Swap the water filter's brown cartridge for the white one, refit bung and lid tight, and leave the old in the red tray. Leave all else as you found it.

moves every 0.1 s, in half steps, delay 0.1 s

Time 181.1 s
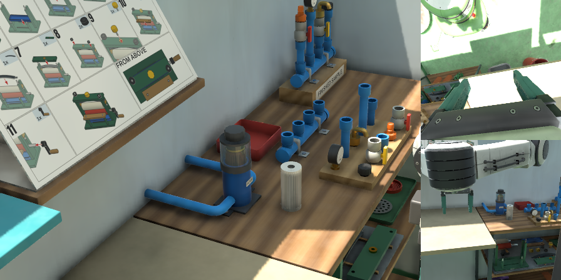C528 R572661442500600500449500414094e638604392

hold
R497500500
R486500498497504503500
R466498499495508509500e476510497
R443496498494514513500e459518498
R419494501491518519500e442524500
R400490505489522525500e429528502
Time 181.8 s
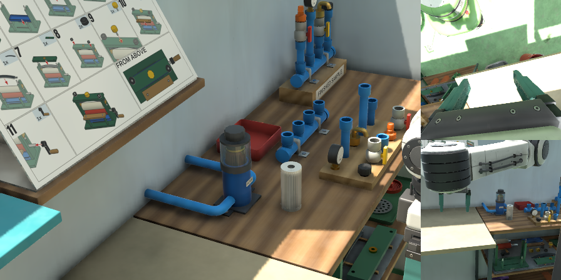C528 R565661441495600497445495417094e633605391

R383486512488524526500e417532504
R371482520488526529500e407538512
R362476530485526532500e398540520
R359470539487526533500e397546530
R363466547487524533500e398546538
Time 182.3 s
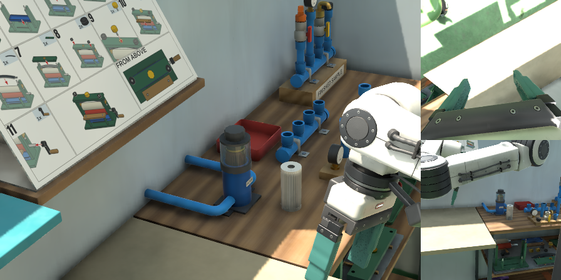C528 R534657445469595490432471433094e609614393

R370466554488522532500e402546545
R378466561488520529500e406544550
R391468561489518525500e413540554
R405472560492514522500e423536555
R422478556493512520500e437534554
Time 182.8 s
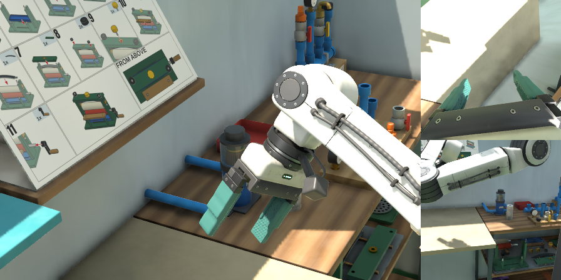C528 R500648459444582488431447451094e583625405

R435482550494508516500e448530550
R450486542495506512500e458526545
R465492531495504509500e471520533
R479494518498504506500e484510518
R489496509e494508510
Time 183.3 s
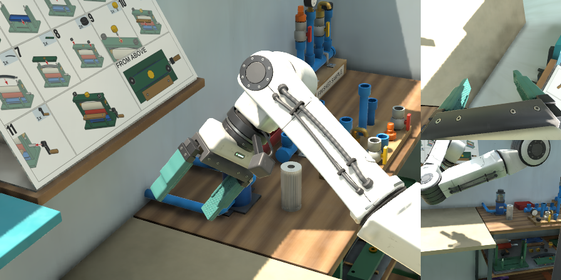C528 R484644471434574489435436459094e570633417

Re499506504
hold
hold
Re501514508
R500498500e501546530
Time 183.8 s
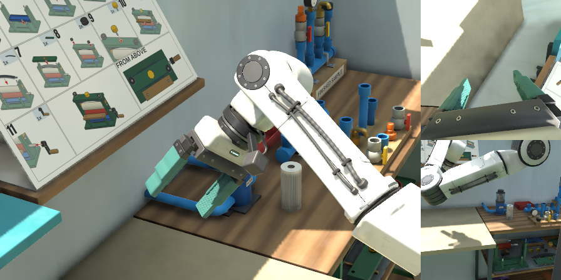C528 R482644472433574489435435460094e569634418

Re500568548
Re501572557
Re502566558
Re501560559
Re501554562
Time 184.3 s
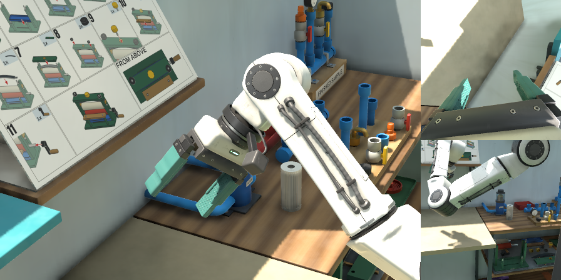C528 R482644472433574490435435460094e569649430

Re501550562
Re501544562
Re501540562
Re501534562
Re500530561
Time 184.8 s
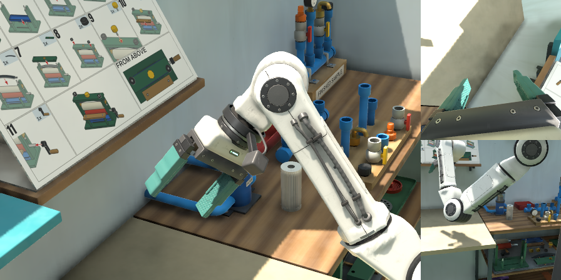C528 R482644472433574490435435460094e569661446

Re500526561
Re500522558
Re501518557
Re501516557
Re499514552
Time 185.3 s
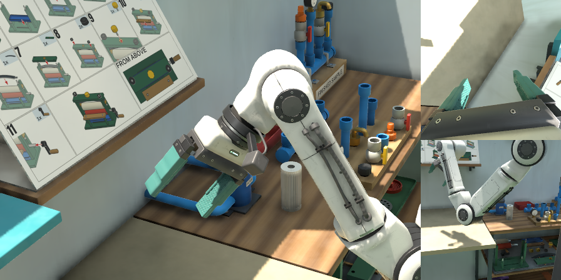C528 R482644472433574490435435460094e569668462

R500500500
hold
hold
hold
R509502502478494494468
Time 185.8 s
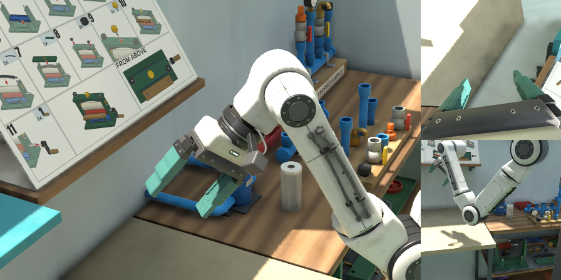C528 R482644472433574489435435460094e569670468

R514502505458488490500e490496523
R516502512458488487500e494504561
R517502514468492488500e502508586
R520504517474494488500e509510587
R523506523472496486500e514508590
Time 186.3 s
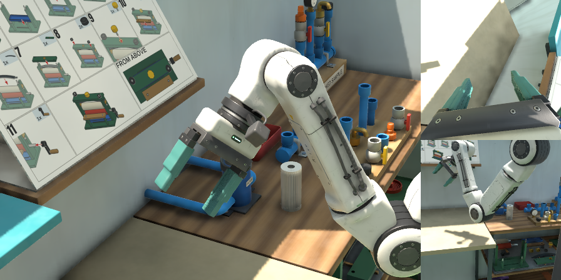C528 R486645474442573463431432475081e568670479

R529508531472498481500e519504591
R534508537474498478500e522500591
R537510540477500477500e524498588
R539512547483504477500e527496587
R542512550488506474500e530490587
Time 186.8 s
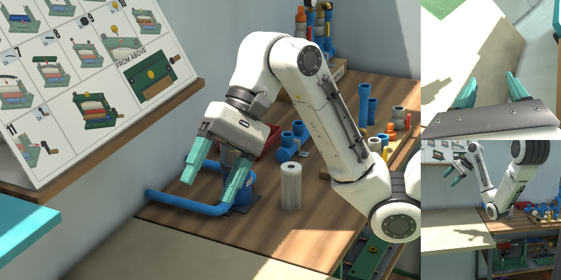C528 R494647483456572447419442488062e572671502

R542512552494506473500e531482589
R542514555500508473500e533478590
R542516558504510474500e536474590
R542514561508512475500e537468588
R544514562514512475500e538462587
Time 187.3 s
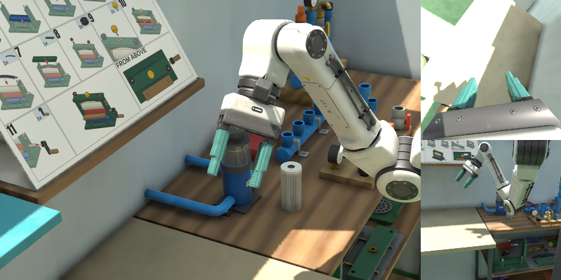C528 R505651498469581449407463496062e581667526

R544516562517512475500e538456581
R542516561518514476500e540454575
R542514561520516477500e540452570
R541514560521514479500e537452564
R539514558521514482500e534450559
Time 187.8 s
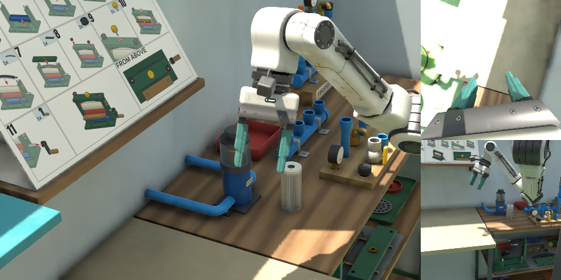C528 R516655514483593467402483505062e591655547

R538512554522514484500e535452552
R536510553522514484500e530452545
R533510547520512486500e525454538
R530508545519512487500e526458534
R527506539518510489500e523456531
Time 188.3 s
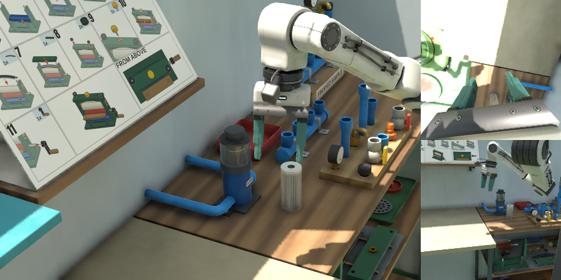C528 R525659528493599487401495515062e600643560

R524506534516508490500e520454528
R519506527512508492500e517462523
R516502522510506495500e514468517
R508500512e508482509
Re502492504
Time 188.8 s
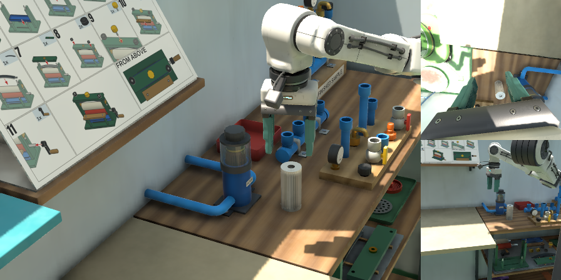C528 R530660536500600499402500521062e605632567

R500500500
hold
hold
B505499497
B513496493
B520494489
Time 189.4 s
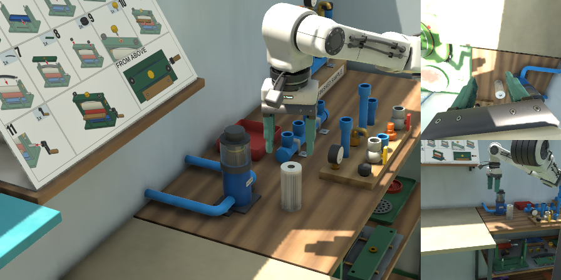C528 R530660537500600499402500522062e605632568

B526492486
B530491484
B532491483
B531491483
B526492485
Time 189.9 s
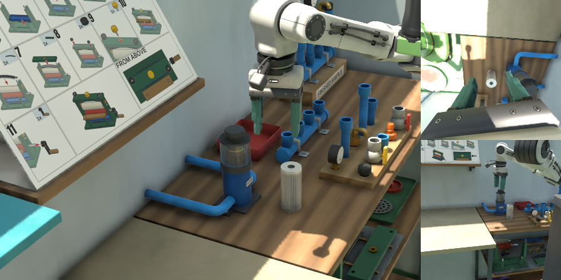C528 R526660557500600499404500527062e602632584

B520494489
B512497493
hold
hold
hold
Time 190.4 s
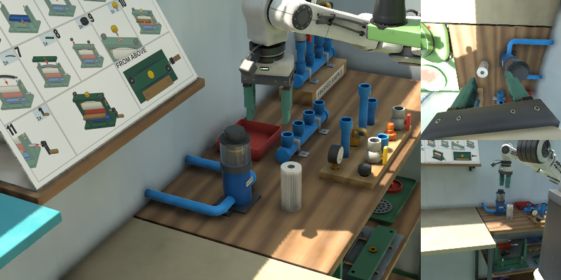C528 R523660570500600499405500530062e601632594

hold
R484500510500504500497e491478508
R466502524501510498500e481454515
R448502535501520498500e471438518
R442504539502526501500e467430516
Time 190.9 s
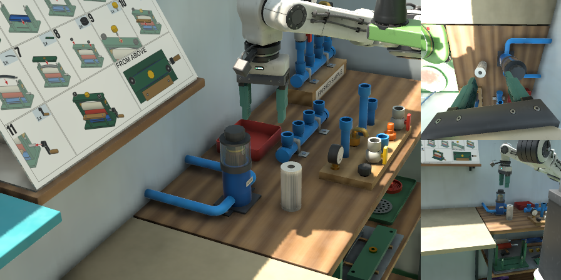C528 R520661572500600500406501534062e599627596

R440516541502526501500e465446509
R447528536499524502500e464482498
R465546522499518502500e478514492
R486558509502510501500e495530490
R497550500502504501500e504530493
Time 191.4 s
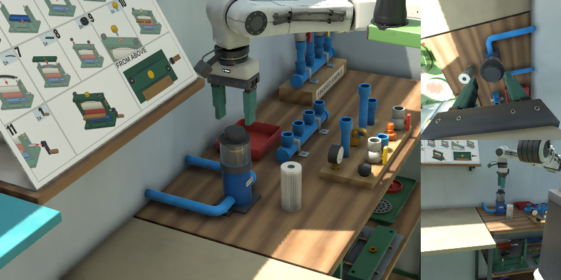C528 R506667581501600499415501553059e590618597

R501534498502504501460e504520495
R501518498500502500460
R500506500500498500460
hold
hold
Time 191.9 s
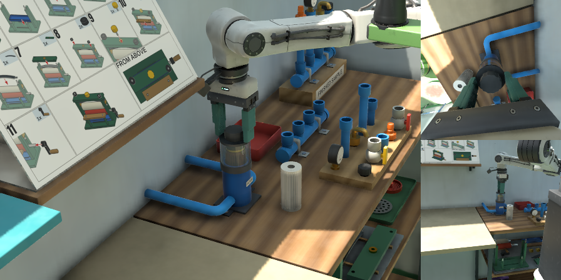C528 R506675581500600500416500555059e590622596

R500498500500500500460
R500500500500500500460
R500498500500500500490
R500498500500500500490
R500498500500500500490
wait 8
R500498500500450500500
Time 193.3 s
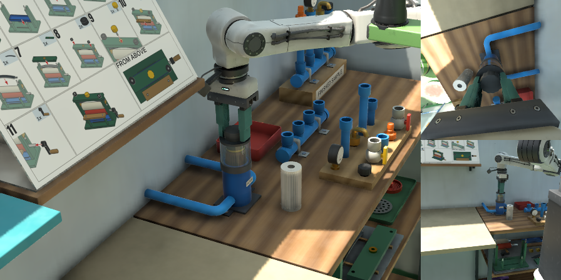C528 R506675581500600500416500554041e590622596

R500498500499400502500e502476507
R500498500499378502500
R500498500500376500500
R500498500500378500500e499472507
R500498500499378502500
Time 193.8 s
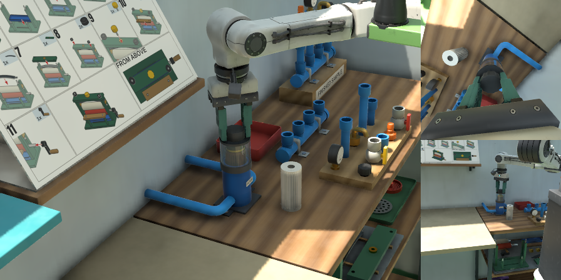C528 R506675581500600500406500467041e591618597

R500498500500378500500e500474506
R500498500500378500500
R500498500498378499500e499474504
R500498500498378499500
R500498500498378499500
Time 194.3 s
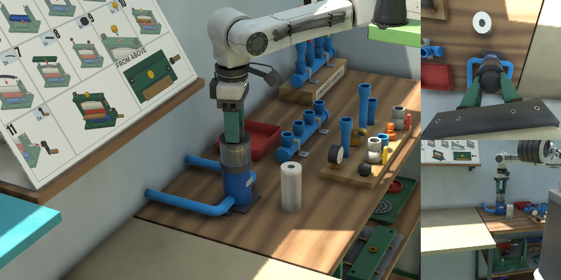C528 R506675581500600500488500401041e591611598

R500498500498378499500e493478502
R500498500498378499500
R498498499498378499500
R498498499500378500500e492480501
R498498499500378500500
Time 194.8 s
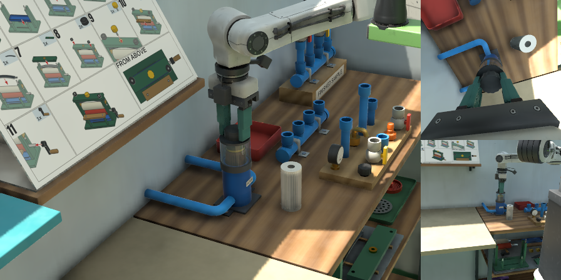C528 R506675582499600500584500446041e590607599

R500498500500378500500
R500498500500378500500e494484500
R500498500501378498500
R501498498500378500512
R501498498500378500500e497486500
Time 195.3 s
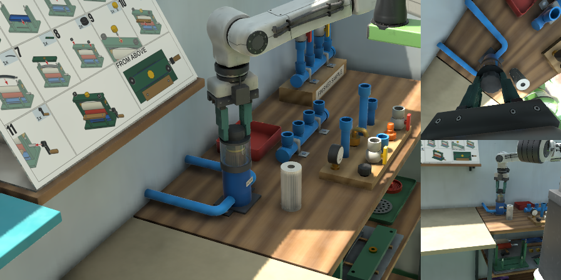C528 R506674582500600500585500552041e589602599

R501498498501386498500
R501498498500426500500
R500498500500472500500
hold
hold
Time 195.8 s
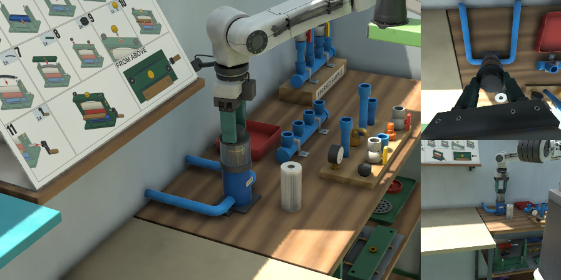C528 R506674581500600500535500594053e589600599

hold
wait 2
R501500498500550500500e500502500
R501500498500600500500
R500500500500620500500e503510500
R502500501500620500500
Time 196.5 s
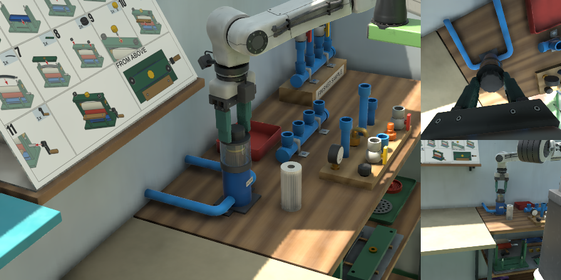C528 R506674581500600500574500568053e589601599

R500498500500622500500e503512500
R500500500500622500500
R500498500501622498500e503510500
R500498500500622500500
R498498499500622500500e498510499
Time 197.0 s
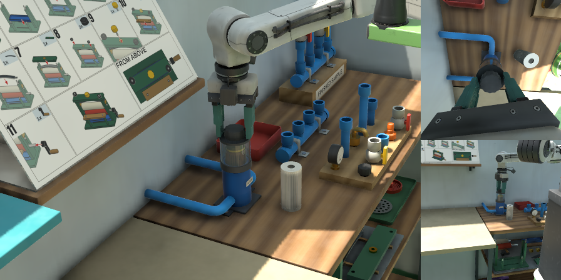C528 R506674582500600500593500464053e590605599

R500500500500622500500
R500500500500622500500
R500500500500622500500e501514498
R500500500500622500500
R500500500500622500500
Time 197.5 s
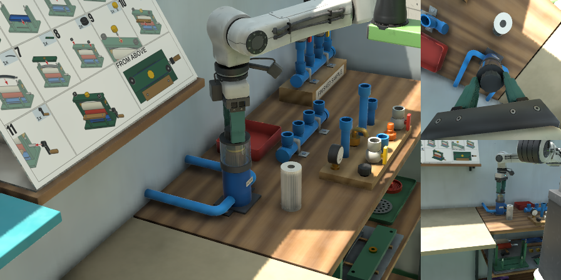C528 R506674582500600500508500400053e590609599

R501500498500622500500e503520497
R501498498500622500500
R500498500500622500500e503518497
R500500500500622500500
R500500500500622500500e501520496
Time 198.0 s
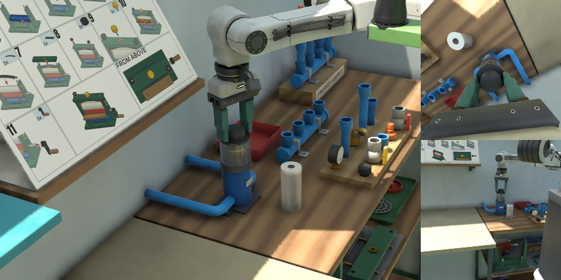C528 R506674582500600500414500449053e591614598

R500500500500622500460
R500500500500622500460
R501500498500612500460e498524493
R501498498500572500500
R500498500500528500460
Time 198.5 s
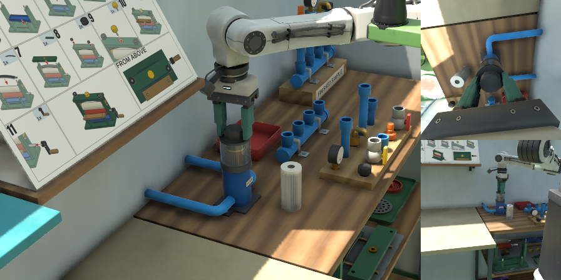C528 R506674581500600500413500550044e591621596

R500500500500504500460
R500500500500500500490
R500500500500500500490
R500500500500500500490
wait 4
R500500500500450500500
R500500500500400500500e499474507
R500500500500380500500
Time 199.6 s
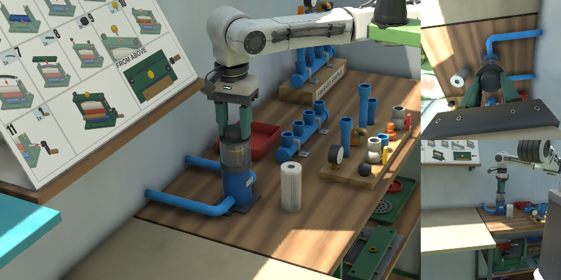C528 R506674581500600500406500533041e591621596

R500500500500378500500
R500500500500378500500e500476506
R500500500500378500500
R500500500500378500500e500472506
R500500500500378500500
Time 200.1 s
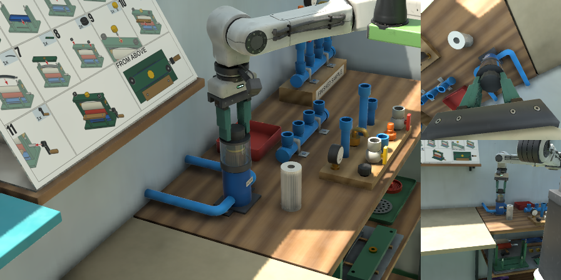C528 R506674581500600500429500430041e591614598

R500500500500378500500
R500500500500378500500e497480503
R500500500500378500500
R500500500500378500500
R500500500500378500500e496480502
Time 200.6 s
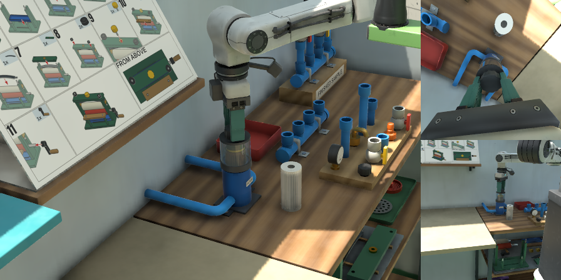C528 R506674581500600500532500405041e590608599

R500500500500378500500
R500500500500378500500
R500500500500378500500e494484500
R500500500500378500500
R500500500500378500500
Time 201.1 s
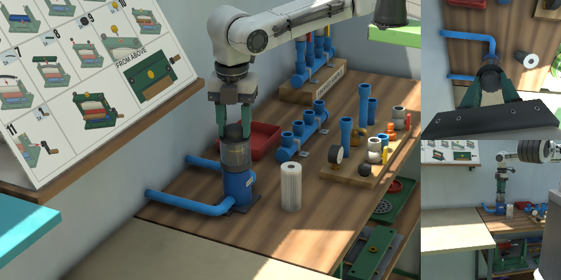C528 R506674581500600500599500487041e590604599

R500500500500378500500e497486500
R500500500500376500512
R500500500500376500500
R500500500500386500500e497488500
R500500500500428500500
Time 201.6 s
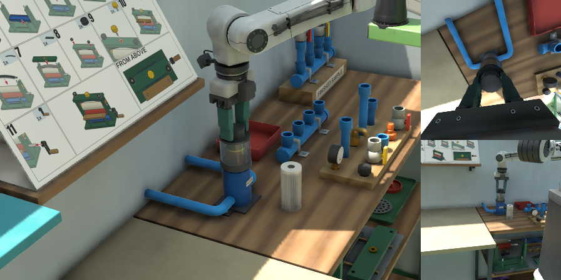C528 R506674581500600500555500584047e589601599

hold
R500498500500496500500
hold
hold
hold
R500500500500550500500
